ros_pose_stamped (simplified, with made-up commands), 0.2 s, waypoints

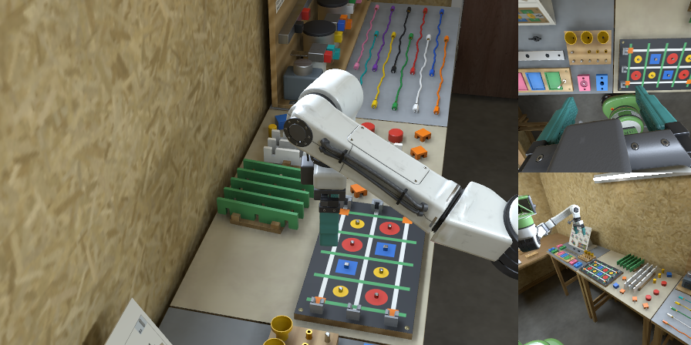R 846 106 335, 0 0 -100, 0 -100 0, 94. Base. Camera 839 1009 1081, 11 -80 -59, -99 -10 -4
pose: {position: {x: 0.8465, y: 0.1065, z: 0.3348}, orientation: {x: 1.000, y: 0.000, z: 0.000, w: 0.001}}
gripper: {position: 0.0940}
base: {forward: 0.0000, left: 0.0000, turn_left: 0.000}

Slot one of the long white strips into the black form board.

pose: {position: {x: 0.8475, y: 0.1063, z: 0.3339}, orientation: {x: 1.000, y: 0.000, z: 0.000, w: 0.000}}
base: {forward: 0.0170, left: -0.0512, turn_left: -0.023}
